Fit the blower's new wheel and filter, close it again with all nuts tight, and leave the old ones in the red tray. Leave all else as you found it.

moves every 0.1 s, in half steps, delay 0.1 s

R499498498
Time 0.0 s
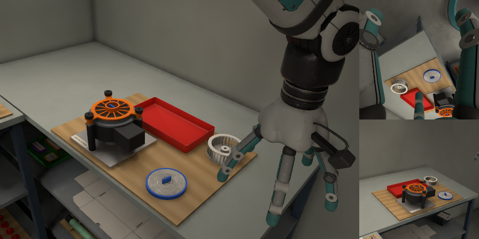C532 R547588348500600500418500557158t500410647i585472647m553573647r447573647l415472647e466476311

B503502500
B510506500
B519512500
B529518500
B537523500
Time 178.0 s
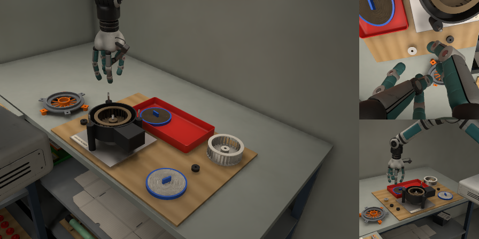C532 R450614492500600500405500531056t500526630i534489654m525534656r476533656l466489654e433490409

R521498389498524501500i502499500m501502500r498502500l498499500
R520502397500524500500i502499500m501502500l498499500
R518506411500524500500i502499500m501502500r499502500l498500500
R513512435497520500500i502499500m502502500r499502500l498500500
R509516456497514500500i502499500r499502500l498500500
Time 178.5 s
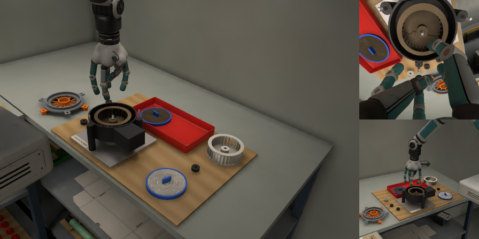C532 R454615467500600501414500550060t500526630i537488654m526536656r474535656l464488654e434479398

R505510476500508500500i502499500m502502500r499502500l498499500
R500502490i502500500r499502500l498499500
Ri502500500m501502500r498502500l498499500
R500498497i502500500m501502500l498499500
Ri493505501m492491501r508491501l507506502
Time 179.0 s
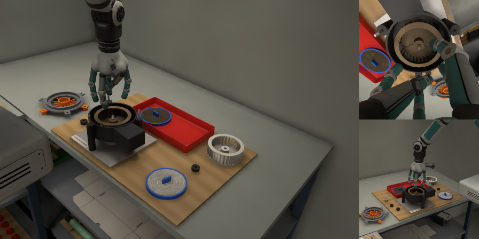C532 R455617462500600500417500556064t500526630i539487654m528539656r473538656l461487654e435478397

Ri486509501m489486500r513488501l514511501
Rr511489500
Ri491505500m495494500r506495500
Ri495502500m497496500r506493499l504503500
Rm496494499
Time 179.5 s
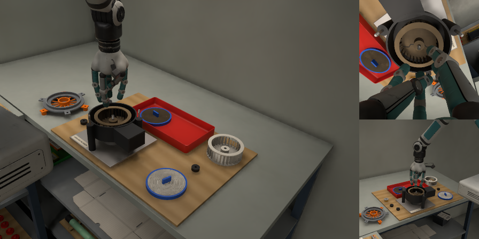C532 R455617462500600500417500556045t500526630i528495655m519527656r483528657l473497655e435478397

hold
hold
hold
R500514497
R500530497
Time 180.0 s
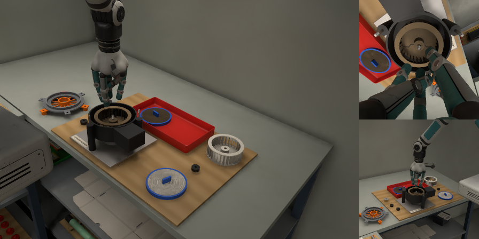C532 R455617462500600500417500556036t500526630i525496656m515521655r488523656l474498656e435478397

R500536497
R500536497
R500536497
R500536497
R499536496
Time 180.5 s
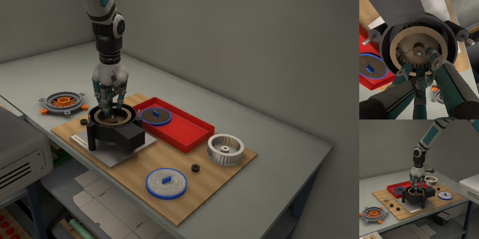C532 R455628462500600500417500556036t500526630i525496656m515521655r488522656l474498656e437484403

R500534497
R500534497
R500532497
R500518497
hold
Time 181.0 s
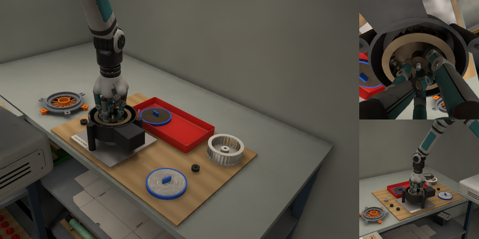C532 R455637462500600500417500556036t500526630i525496656m515521655r488522656l474498656e438489407

hold
Ri502495501m503503500r495501501l498492501
Ri494498499m495492497r499496499l505495499
Ri490500497r503491498l511498497
Rm494492497r505492498
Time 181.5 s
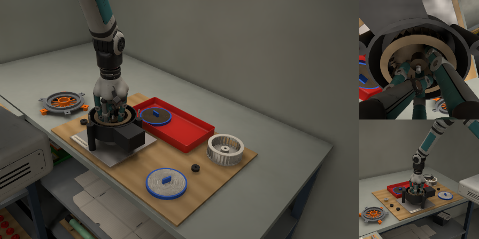C532 R455637462500600500417500556036t500526630i525493656m515520655r485522656l475493656e439490407

Ri492502497m494492497r505493498l509503497
Ri491502497m494493496r501499500l509503497
Rr498503501
Ri491503497m495494497
Ri493503497r499502500l510503496
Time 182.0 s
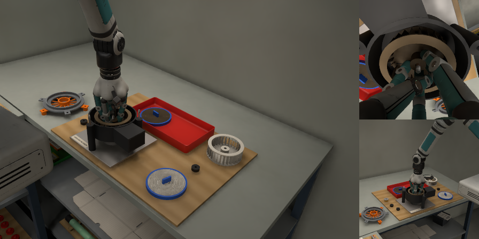C532 R455638462500600500417500556028t500526630i516494653m511515653r487517655l480494654e438490407

Rr499501500
hold
hold
R500476497
R500452497
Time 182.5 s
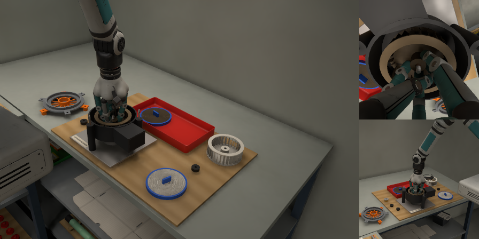C532 R455638462500600500417500556029t500526630i517495653m511515653r486518655l480494654e439490407

R500428497
R503416498
R510420500
R522434503498504501500
R546452511498508501500
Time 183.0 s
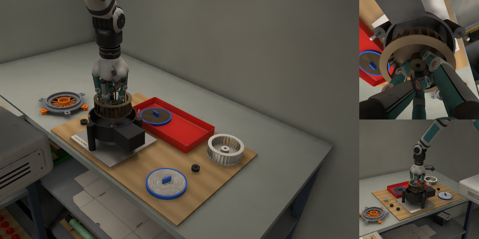C532 R456620462500600500417500556029t500526630i516495653m511515653r486519655l480494654e436480398

R569468515500510500500
R593482523500512500500
R608490526500512500500
R615496529500512500500
R613500527499512498500
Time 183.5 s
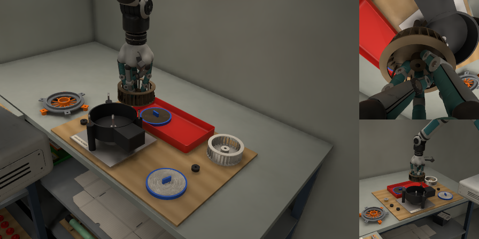C532 R479612468499600500424500565029t500526630i516495653m511515653r486519655l480494654e447484399

R602512525500512497500
R590530522502512499500
R573556517502512499500
R562576516502512499500
R551584511502512499500
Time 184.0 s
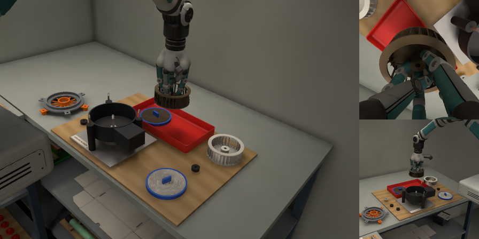C532 R502619475500600499431500572029t500526630i516495653m511515653r486519655l480494654e458497404

R542580509502512499500
R529564505502510499500
R520546503502506499500
R510522500502504499500
hold
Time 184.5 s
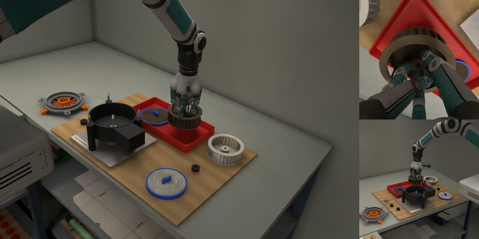C532 R513639477500600500438500578029t500526630i516495653m511515653r486519655l480494654e466515410

hold
R499498498
R500502500
R500516497
R498530497
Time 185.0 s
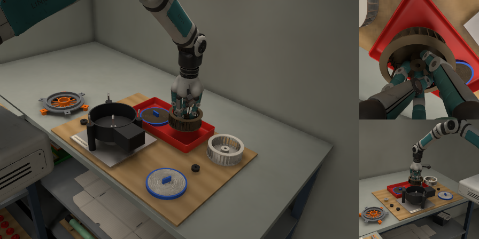C532 R513640478500600500439500579029t500526630i516495653m511515653r486519655l480494654e466517410

R498538497
R499538498
R499530498
R498522497
hold
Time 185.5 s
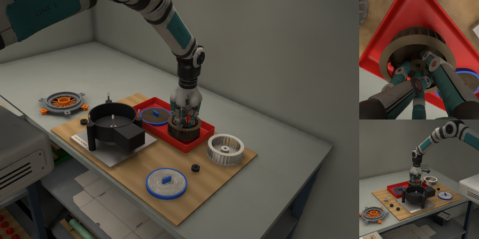C532 R513649478500600500439500579029t500526630i516495653m511515653r486519655l480494654e467523412

R500502497
hold
hold
Ri507502502m504507503r501503500l496503501
R500494497i508502502
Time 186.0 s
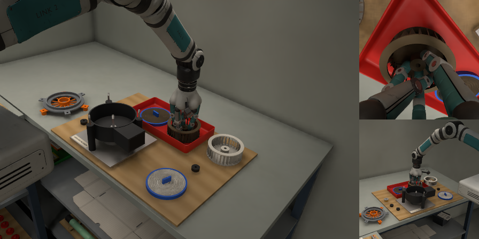C532 R513651478500600500439500579029t500526630i516495653m511515653r486519655l480494654e467524412

R500480497i509503502m504507502r501503500l495504501
R500466497i505500501m501502500l496503500
R500456497m500499500l498502500
R500452497i500499500m500499500
R502460493
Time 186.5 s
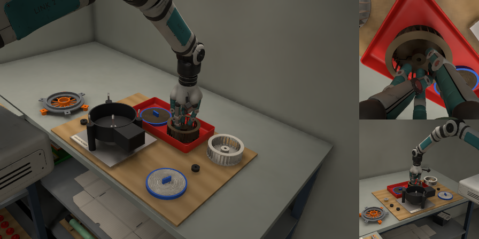C532 R513644478500600500439500579035t500526630i526497655m515521656r487522655l474499655e466518411

R507470490
R516480488500502500500
R519486485500504500500
R518492484500504500500
R518494484500504500500
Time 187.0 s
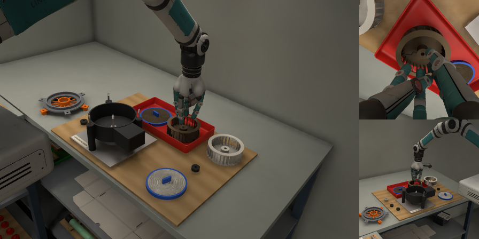C532 R516638476500600500440500580035t500526630i525496655m514521655r487522655l474499655e467515409

R518496484500504500500
R519496483500504500500
R521498484500504500500
R521498484500504500500
R518500484500504500500
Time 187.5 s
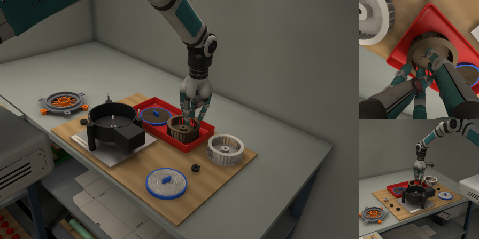C532 R521637472500600500443500582035t500526630i525496655m514521655r487522655l474499655e469515407

R518500484500504500500
R518500484500506500500
R521500484
R519500485500504500500
R518500484500504500500
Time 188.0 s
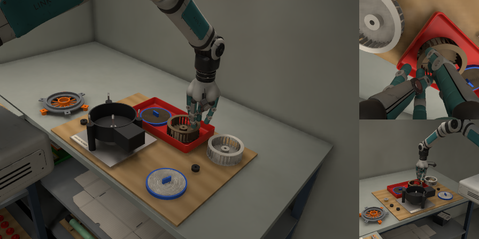C532 R527638468500600500446500584035t500526630i525496655m514521655r487522655l474499655e473516405

R518500484500504500500
R519500483500504500500
R518500484500504500500
R519498485500504500500
R519498485502504499500
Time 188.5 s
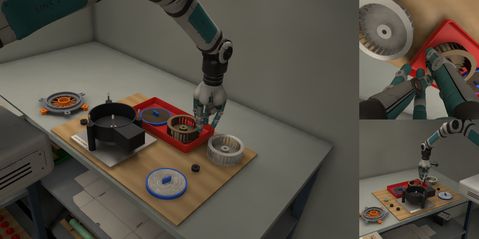C532 R532639464500600500450500586035t500526630i525496655m514521655r487522655l474499655e475517403

R518500484502504499500
R518500484500504500500
R519500485500506500500
R518500484
R518500484500504500500
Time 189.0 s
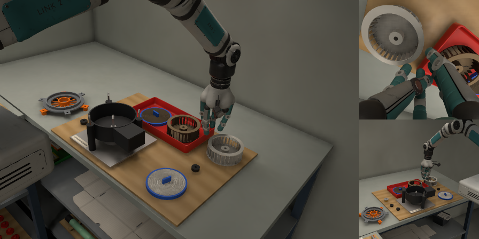C532 R537639461500600500454500589035t500526630i525496655m514521655r487522655l474499655e478518401

R518500484500504500500
R518500484500504500500
R518500484500504500500
R518500484500504500500
R518500484500504500500
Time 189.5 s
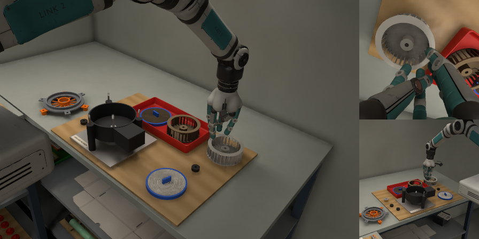C532 R542639457500600500457500590035t500526630i525496655m514521655r487522655l474499655e480519399

R519500485500504500500
R519500485500504500500
R516500485
R510498490
R504498495
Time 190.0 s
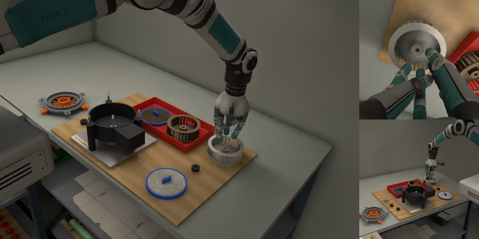C532 R547640454499600500460500591035t500526630i525496655m514521655r487522655l474499655e482521397

hold
hold
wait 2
R497496500
hold
R497498500
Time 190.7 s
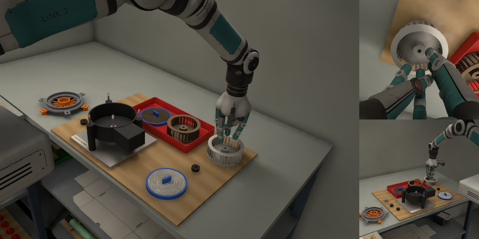C532 R547640453500600500460500591035t500526630i525496655m514521655r487522655l474499655e483521397

hold
hold
hold
R499514498
R499530498
R498542497
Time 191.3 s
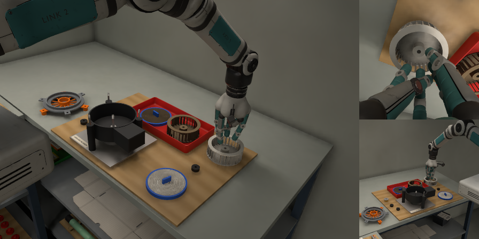C532 R547643453499600500460500591035t500526630i525496655m514521655r487522655l474499655e483524398

R498542497
R499534496
R499524496
R498514497
hold
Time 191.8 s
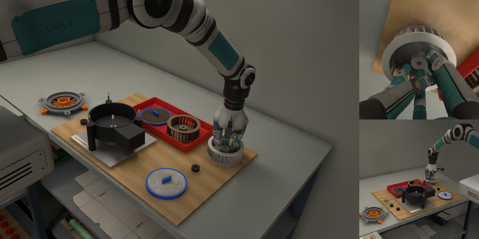C532 R547652453499600500460500591035t500526630i525496655m514521655r487522655l474499655e484530399

hold
hold
Ri500495500m501500500r498498499l503494500
Ri489499497m495492497r504491497l511497497
Rr504491497l511498497
Ri491502497m494492497r505492497l510501497
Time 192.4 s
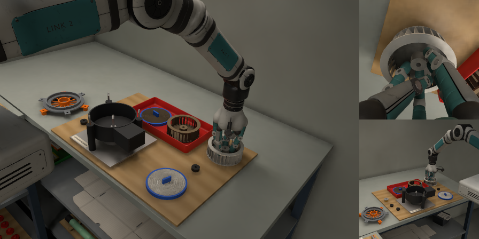C532 R547652453499600500460500591029t500526630i520494654m512517654r489517654l480495654e484530399

Ri491503497m494492496r505492496l510502497
Rr505492496
Rr504492496
Ri491504496r504492496
Rm496495498r505492496l509505496
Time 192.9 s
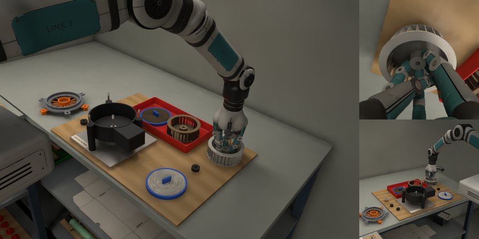C532 R547652453500600500460500591023t500526630i519493654m509513652r490513652l481492654e484530399

Rm497495498l509506496
hold
hold
R499482498
R499466498
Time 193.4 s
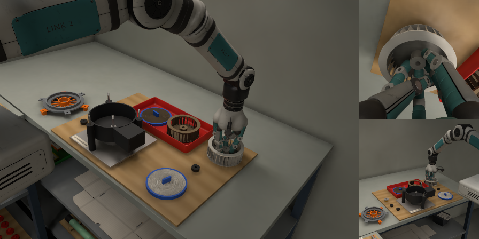C532 R547652453499600500460500591023t500526630i519493654m510513653r490513652l482492654e484530399

R492444499502498499500
R480430500500496500500
R460422503500490500500
R438428504500486500500
R418434507500484500500
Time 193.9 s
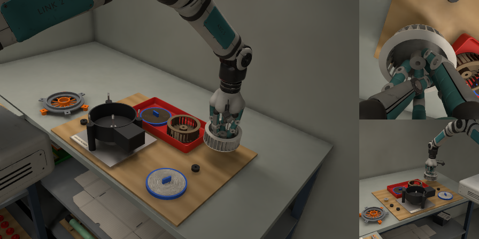C532 R539634454500600500454500589023t500526630i520493654m510513653r490513652l482492654e478511397

R405438507498482501500
R402440507498482501500
R400442508500484500500
R400444508500484500500
R399448506498482501500
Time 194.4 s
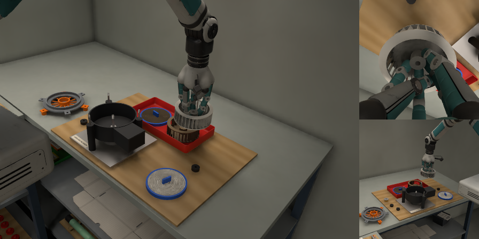C532 R515620456501600500441500581023t500526630i520493654m510513653r490513652l482492654e465494396

R395458507500482503500
R392470509500484503500
R390482511500484500500
R389492509500484500500
R389496506500482503500
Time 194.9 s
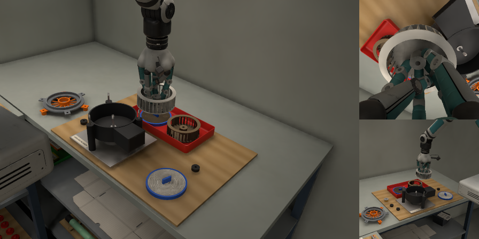C532 R486612459501600500429501570023t500526630i520493654m510513653r490513652l482492654e449481393

R392498507500482503500
R405500507500484500500
R419502506500484500500
R437506503501486502500
R456508501501492502500
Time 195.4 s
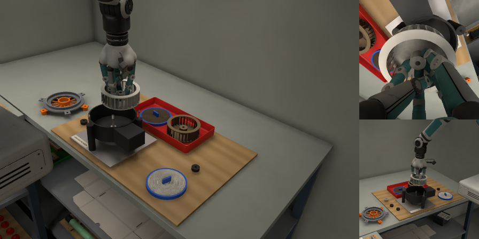C532 R460612462501600500419501558023t500526630i520493654m510513653r490513652l482492654e437477394

R477506500
hold
hold
hold
hold
